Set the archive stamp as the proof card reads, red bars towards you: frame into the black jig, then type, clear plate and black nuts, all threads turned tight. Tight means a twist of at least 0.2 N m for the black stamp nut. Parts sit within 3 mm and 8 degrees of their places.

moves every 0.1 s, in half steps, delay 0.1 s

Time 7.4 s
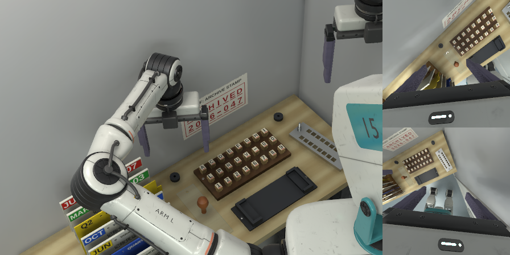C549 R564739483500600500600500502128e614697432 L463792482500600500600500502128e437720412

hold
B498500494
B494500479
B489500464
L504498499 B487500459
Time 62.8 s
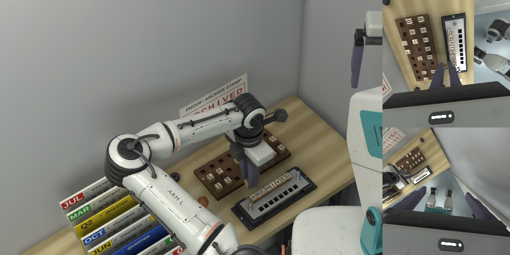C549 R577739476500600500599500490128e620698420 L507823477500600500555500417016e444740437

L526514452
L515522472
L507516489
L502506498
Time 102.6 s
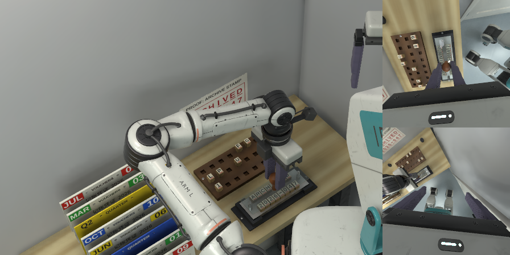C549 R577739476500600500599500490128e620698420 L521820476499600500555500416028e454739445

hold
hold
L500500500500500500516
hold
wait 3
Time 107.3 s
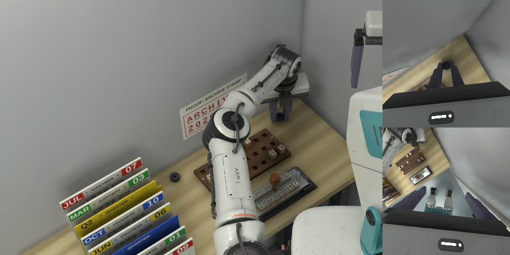C549 R577739476500600500599500490128e620698420 L530835539498598518599499513024e492753463

L507462386494418497500e457436481
L508464378494416499500e465440478
L508466376496414501500e477444479
L508468378496414502500e487448479
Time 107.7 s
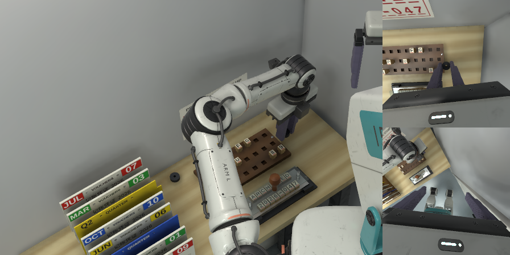C549 R577739476500600500599500490128e620698420 L531826518492599512578498563024e483739459

L506476390497416504500e500456484
L506486408499420506500
L504504441501444506500
L502516471500472502500
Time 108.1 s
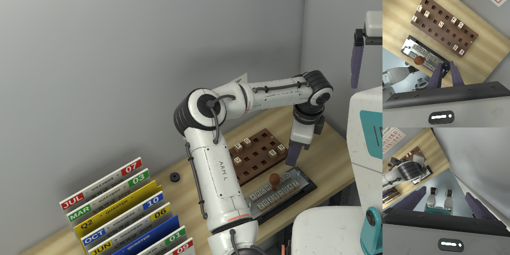C549 R577739476500600500599500490128e620698420 L532820491483599503517500598024e481729455

L502514488498490500500
hold
hold
L500500502
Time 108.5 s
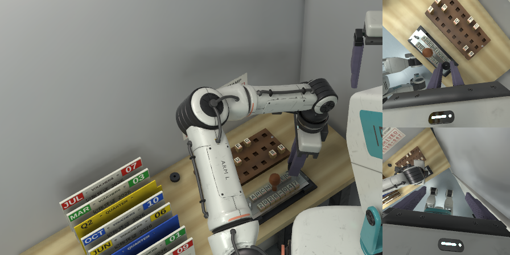C549 R577739476500600500599500490128e620698420 L533822487481598500505500600024e482729455

hold
hold
hold
L510504499
L520506497
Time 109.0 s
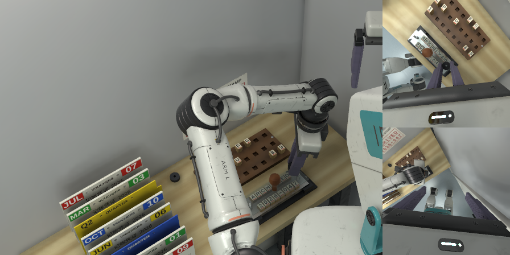C549 R577739476500600500599500490128e620698420 L533822487482598501505500600024e482729455

L518506498
L510506499
L504508499
L502510500
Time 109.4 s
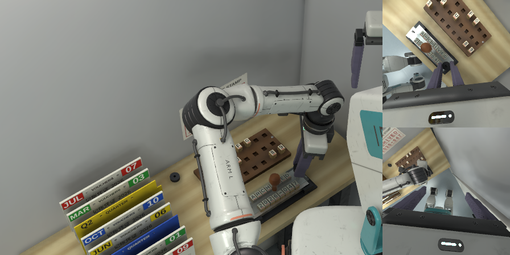C549 R577739476500600500599500490128e620698420 L536824486482598501505500600024e485730456

hold
hold
hold
L500500500
L498492500
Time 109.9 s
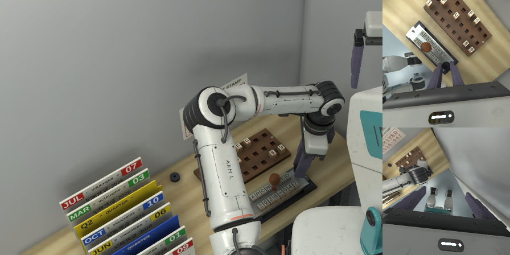C549 R577739476500600500599500490128e620698420 L536824486481598501505500600024e486730457

L486490502
L476492503
L482496502
hold
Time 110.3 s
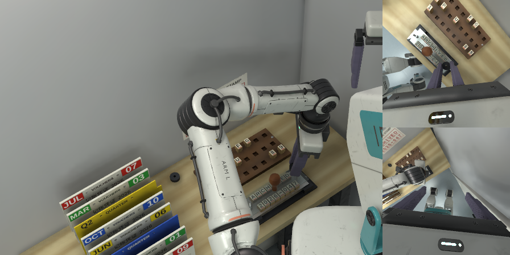C549 R577739476500600500599500490128e620698420 L533822487482598501505500600024e483730456

hold
hold
hold
L510502499502500500500
L520504497
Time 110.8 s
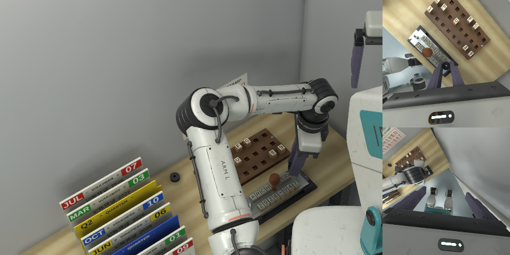C549 R577739476500600500599500490128e620698420 L533822487482598501505500600024e482730455

L518506496
L510506499
L504508499
L500510500e506498501
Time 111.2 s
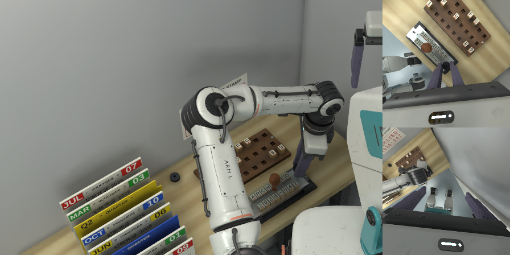C549 R577739476500600500599500490128e620698420 L536823486481598501505499600024e485730456

hold
hold
hold
hold
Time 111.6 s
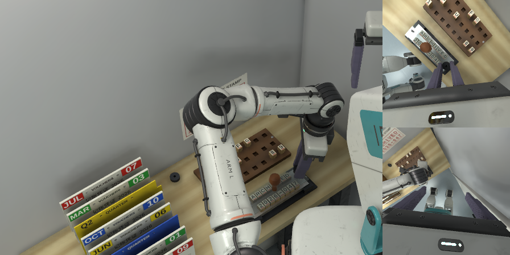C549 R577739476500600500599500490128e620697420 L536825486482598501505500600024e486730456

L500506500
L500510500500500500510
hold
hold
hold
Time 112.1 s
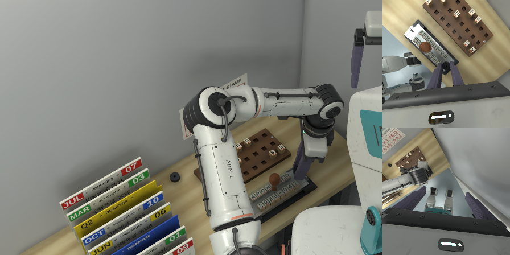C549 R577739476500600500599500490128e620697420 L536826486481598501505500600024e486730457

hold
hold
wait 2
L500500500498500486500
L502500500498500472500
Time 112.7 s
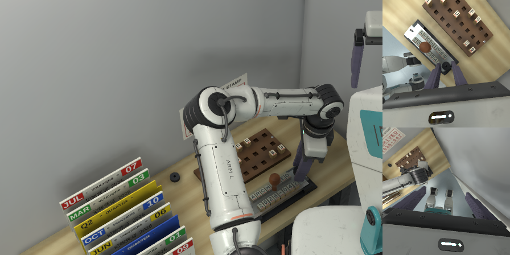C549 R577739476500600500599500490128e620697420 L536826486482598501505500600034e486730457

L502500500499500474500
L500500500500500482466
L502500500
hold
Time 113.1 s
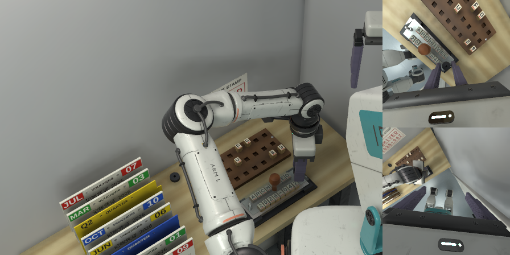C549 R577739476500600500599500490128e620697420 L536826486498600500505500600034e474733454

hold
hold
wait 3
L500502500500548500500
L500502500500596500500e494514503
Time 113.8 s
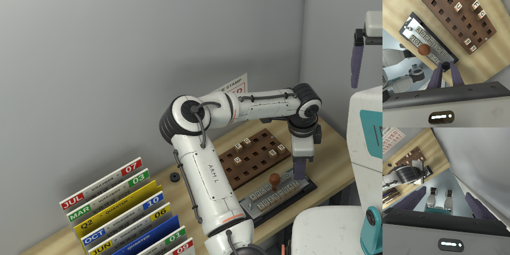C549 R577739476500600500599500490128e620697420 L536826486500600500505500600024e473733454

L500502500500612500500
L500502500500612500500
L500502500500614500500e494516503
L500502500500614500500
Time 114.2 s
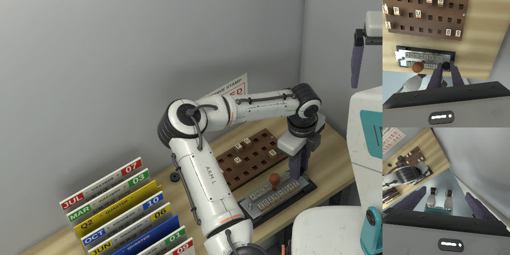C549 R577739476500600500599500490128e620698420 L536826486500600500567500574024e471737455

L500502500500612500500
L500502500500612500500e496512502
L500502500500614500500
L500502500500614500500
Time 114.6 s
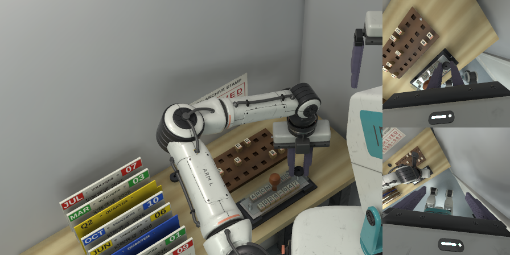C549 R577739476500600500599500490128e620697420 L536826486500600500599500487024e470740455

L500502500500614500500e496510501
L500502500500614500500
L500502500500614500500
L500502500500612500500e500508502
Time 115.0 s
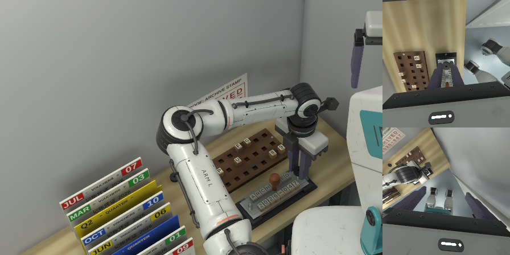C549 R577739476500600500599500490128e620698420 L536826486500600500553500416024e470743456

L500502500500612500500
L500502500500614500500
L500502500500614500500e496510501
L500502500500614500500
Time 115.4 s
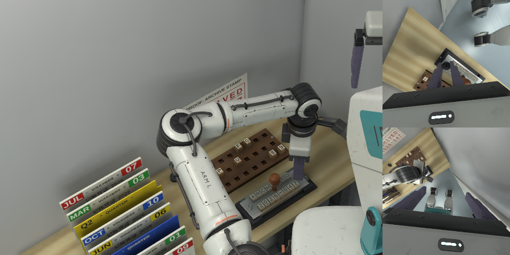C549 R577739476500600500599500490128e620698420 L536826486500600500470500404024e469746456

L500502500500614500500e498506500
L500502500500614498500
L500502500500614500500
L500502500500612500500e498506500
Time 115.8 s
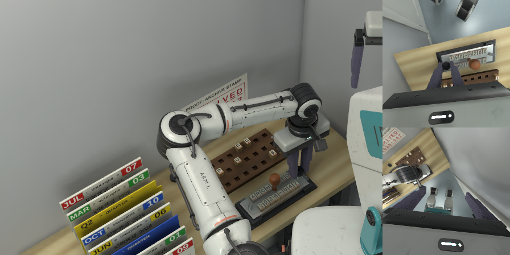C549 R577739476500600500599500490128e620698420 L536826486500600500413500451024e469747456

L500502500500612498500
L500502500500610500500
L500502500500594500500e496504499
L500502500500570500510
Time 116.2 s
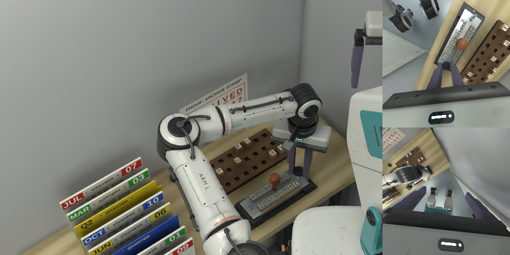C549 R577739476500600500599500490128e620698420 L536826486499600500410499544024e468749456

L500502500500540500500
hold
hold
hold
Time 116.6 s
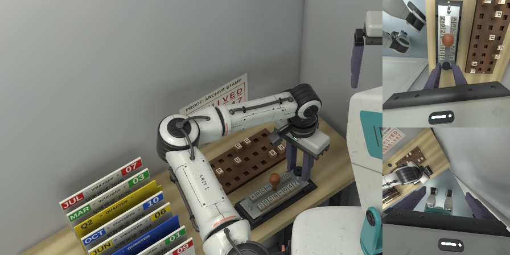C549 R577739476500600500599500490128e620698420 L536827486500600500430500571034e468750456

hold
L500498500500452500500
L500498500500404500500e502492500
L500498500500388500500
L500500500500386500500e500488498
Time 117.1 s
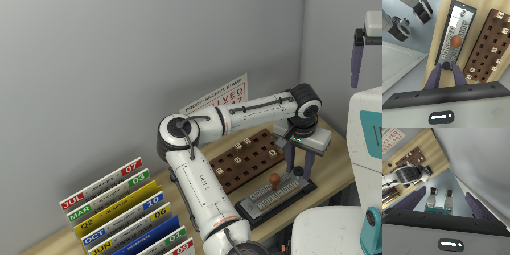C549 R577739476500600500599500490128e620698420 L536826486500600500409500542034e468749456

L500500500500386500500
L500500500500386500500
L500500500500386500500e500490498
L500500500500386500500
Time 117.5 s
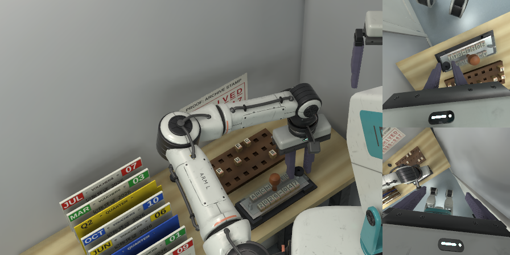C549 R577739476500600500599500490128e620698420 L536826486500600500409500458034e469747456

L500500500500388500500e504488499
L500502500500388500500
L500500500500386500500
L500498500500386500500e502488498
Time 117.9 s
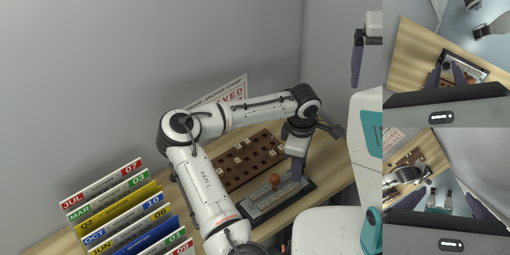C549 R577739476500600500599500490128e620698420 L536826486500600500474500404034e469745456

L500500500500386500500
L500500500498386500500e506486499
L500500500500386500500
L500500500500386500500
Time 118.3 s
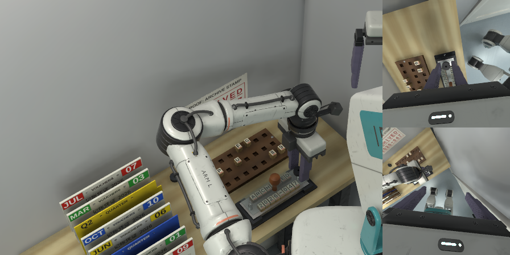C549 R577739476500600500599500490128e620698420 L536826486500600500557500418034e470743456

L500500498500388500500e506488499
L500500500500388500500
L500500500500386500500e506484497
L500500500500386500500
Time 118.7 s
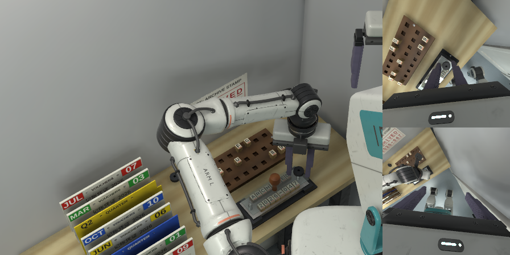C549 R577739476500600500599500490128e620698420 L536826486500600500599500490034e471740455

L500498500500386500500
L500500500500386500500e506484497
L500500500500386498500
L500500500500390498500e508482497
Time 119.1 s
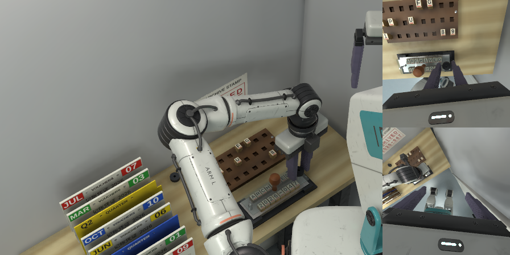C549 R577739476500600500599500490128e620698420 L536826486499600500572500570034e472737455

L500500500500408500500
L500500502500430500466
L500500500500462500500
L500500500500488500500
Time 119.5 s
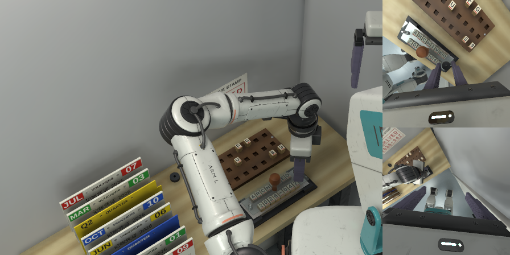C549 R577739476500600500599500490128e620698420 L536826486500600500509500600034e473734454

hold
hold
hold
hold
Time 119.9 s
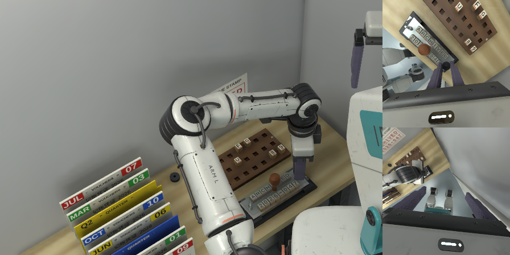C549 R577739476500600500599500490128e620698420 L536826486500600500504500600024e473734454

hold
L500502500500548500500
L500502500500596500500e494512503
L500502500500612500500
L500502500500614500500
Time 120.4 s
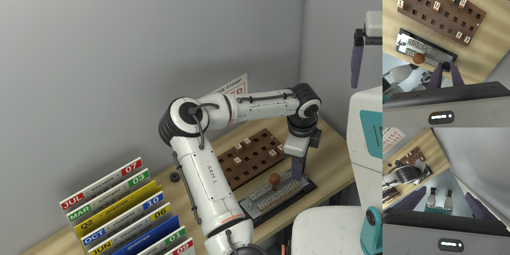C549 R577739476500600500599500490128e620698420 L536826486500600500549500587024e473735455

L500502500500614500500e494516503
L500502500500612500500
L500502500500614500500
L500502500500614500500e494512501
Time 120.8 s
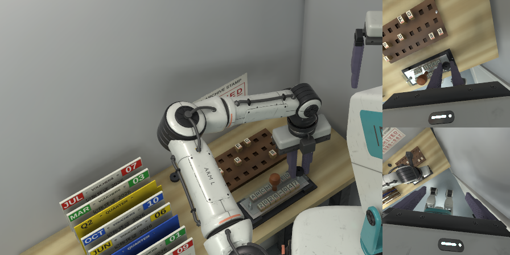C549 R577739476500600500599500490128e620698420 L536826486500600500595500530024e471739455

L500502500500614500500
L500502500500614500500e496508501
L500502500500612500500
L500502500500612500500
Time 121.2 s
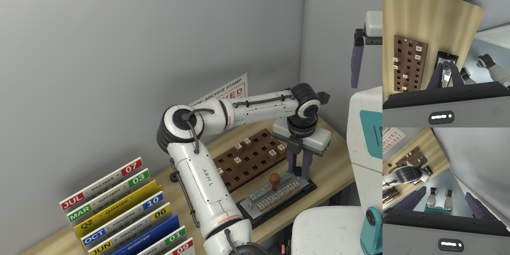C549 R577739476500600500599500490128e620698420 L536826486500600500578500438024e470741456

L500502500500614500500e498512502
L500502500500614500500
L500502500500614500500
L500502500500614500500e496510501
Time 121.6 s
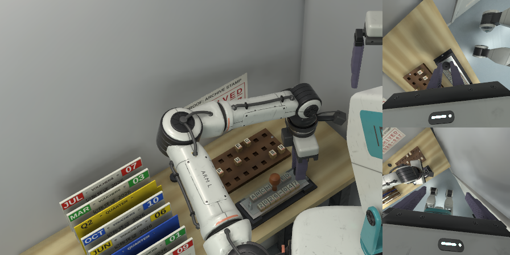C549 R577739476500600500599500490128e620698420 L536826486500600500503500400024e469744456

L500502500500614500500
L500502500500614500500e498506500
L500502500500614500500
L500502500500612500500
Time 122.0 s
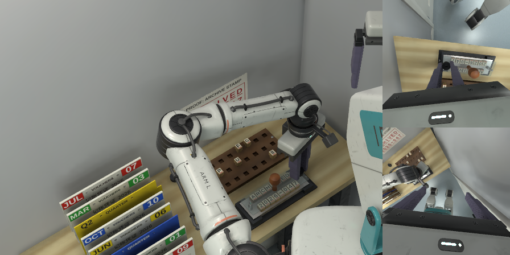C549 R577739476500600500599500490128e620698420 L536826486500600500426500433024e469746456

L500502500500612500500e494508499
L500502500500614500500
L500502500500614500500e498506500
L500502500500610500500
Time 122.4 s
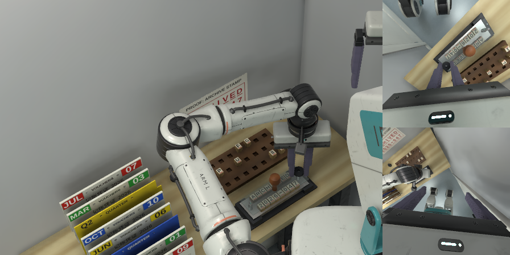C549 R577739476500600500599500490128e620698420 L536826486500600500401500513024e468748456

L500502500500594500500
L500502500500570500510e500502500
L500502500500538500500
L500502500500514500500
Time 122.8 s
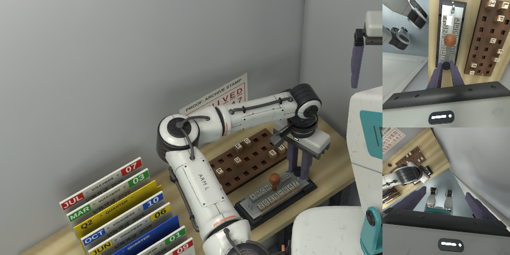C549 R577739476500600500599500490128e620698420 L536826486500600500428500569024e468749456

hold
hold
hold
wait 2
L500498500500454500500
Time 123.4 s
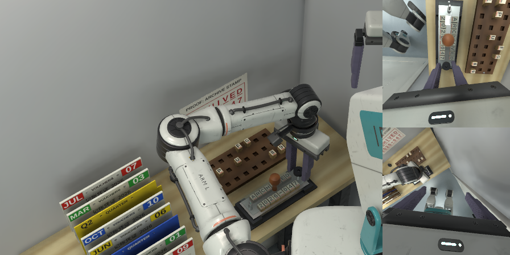C549 R577739476500600500599500490128e620698420 L536827486500600500430500571034e468749456

L500498500500408500500
L500498500500394500500e502490500
L500500500500394500500
L500500500500392500500e504488499
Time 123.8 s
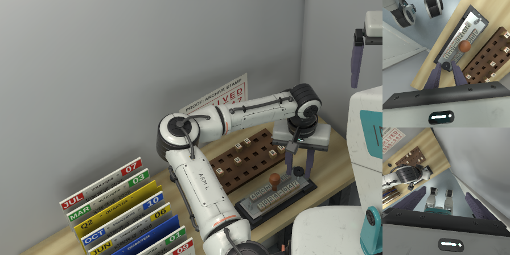C549 R577739476500600500599500490128e620698420 L536826486500600500403500524034e468749456

L500502500500392500500
L500500500500392500500
L500500500500394500500e502492500
L500500500500394500500
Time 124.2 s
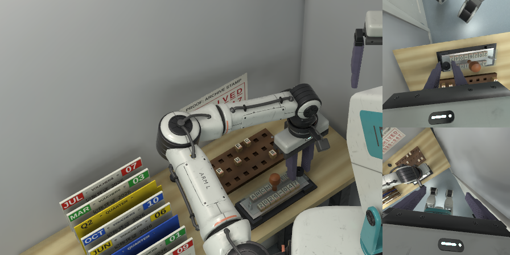C549 R577739476500600500599500490128e620698420 L536827486500600500422500437034e469747456

L500498500500392500500e502486498
L500500500500392500500
L500500500500394500500
L500500500498394500500e504490499
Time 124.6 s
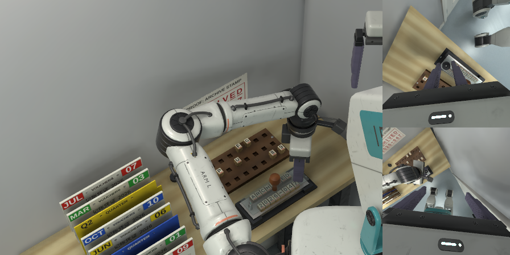C549 R577739476500600500599500490128e620698420 L536826486500600500493500400034e469745456

L500500500498392500500
L502500500500392500500
L500500500500392500500e502488498
L498500500500394500500
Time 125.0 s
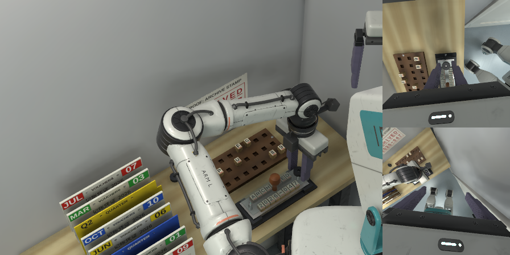C549 R577739476500600500599500490128e620698420 L537827486500600500568500427034e470743456

L500500500500394500500
L500500500500392500500e506488499
L500500500500392500500
L500500500500394500500e506482497
